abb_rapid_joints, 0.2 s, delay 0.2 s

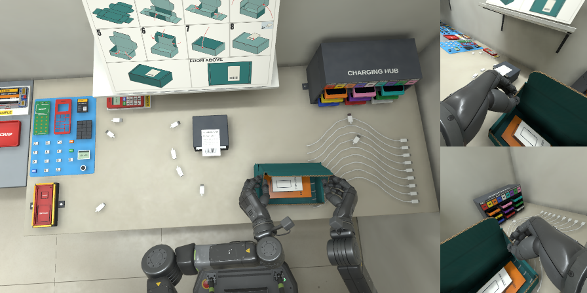R joints 4 23 -16 130 -15 -73 99, 475 -227 965, 70 36 -61, 52 -85 10, 0, tips 16 41 123, 21 58 127, 3 53 126, -12 48 120, -28 50 110. L joints 49 12 -77 109 -15 -102 141, 484 -29 965, 67 -43 -61, -59 -80 -9, 0, tips 16 -42 123, 20 -58 126, 4 -54 125, -12 -49 120, -28 -51 109. Torso joints 336. Base. Camera 373 105 1984, 22 -1 -98, -5 -100 0
T_ROB_R: MoveAbsJ [3.7,22.6,-15.8,129.6,-15.3,-72.9,99.5], vmax, fine, tool0;
T_ROB_R: g_MoveTo 0.0;
T_ROB_R: Set_thumb [16.1,40.7,123.3];
T_ROB_R: Set_index [20.6,58.5,127.0];
T_ROB_R: Set_middle [3.3,52.6,125.5];
T_ROB_R: Set_ring [-11.5,48.2,120.1];
T_ROB_R: Set_little [-27.6,49.9,109.6];
T_ROB_L: MoveAbsJ [48.7,12.1,-77.4,109.3,-15.3,-101.6,140.8], vmax, fine, tool0;
T_ROB_L: g_MoveTo 0.0;
T_ROB_L: Set_thumb [16.2,-41.8,123.3];
T_ROB_L: Set_index [19.7,-58.3,126.4];
T_ROB_L: Set_middle [4.3,-54.3,125.4];
T_ROB_L: Set_ring [-12.4,-49.4,120.1];
T_ROB_L: Set_little [-27.9,-50.5,109.2];
Set_torso [335.6];
Set_base [0.0,0.0,0.0];

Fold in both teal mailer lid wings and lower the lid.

T_ROB_R: MoveAbsJ [0.9,22.9,-16.4,129.3,-16.4,-68.9,100.5], vmax, fine, tool0;
T_ROB_R: Set_thumb [10.5,59.9,114.2];
T_ROB_R: Set_index [19.6,36.7,118.5];
T_ROB_R: Set_middle [4.8,44.7,121.4];
T_ROB_R: Set_ring [-12.0,47.6,119.7];
T_ROB_R: Set_little [-27.5,49.8,109.6];
T_ROB_L: MoveAbsJ [47.4,12.3,-79.2,109.3,-17.0,-100.2,141.9], vmax, fine, tool0;
T_ROB_L: Set_thumb [10.8,-62.7,113.3];
T_ROB_L: Set_index [19.7,-36.8,117.5];
T_ROB_L: Set_middle [4.5,-46.5,121.7];
T_ROB_L: Set_ring [-12.4,-49.3,120.1];
T_ROB_L: Set_little [-27.7,-51.3,109.2];
Set_base [0.0,0.1,0.0];
